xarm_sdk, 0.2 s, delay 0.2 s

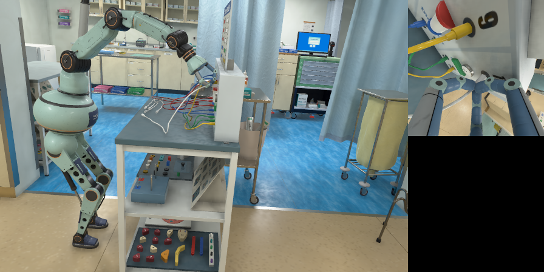R 707 -336 1098, 66 -18 -73, 38 -75 54, 1, tips 0 -9 133, 5 3 129, -9 7 133. Base. Camera 659 -1708 1336, 2 94 -33, 100 0 7
arm.set_servo_cartesian([706.7, -335.9, 1098.4, 143.7, -25.1, 44.3])
arm.set_gripper_position(8)
arm.move_thumb(0.0, -9.3, 133.1)
arm.move_index(4.7, 3.2, 128.7)
arm.move_middle(-8.9, 6.7, 133.4)
base.move(0.0, 0.0, 0.0)

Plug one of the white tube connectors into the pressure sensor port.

arm.set_servo_cartesian([718.0, -335.7, 1099.6, 142.7, -26.2, 45.0])
arm.set_gripper_position(0)
arm.move_thumb(0.0, 2.3, 125.1)
arm.move_index(-1.3, -0.7, 124.2)
arm.move_middle(4.0, -2.1, 122.8)
base.move(0.2, 0.0, 0.0)
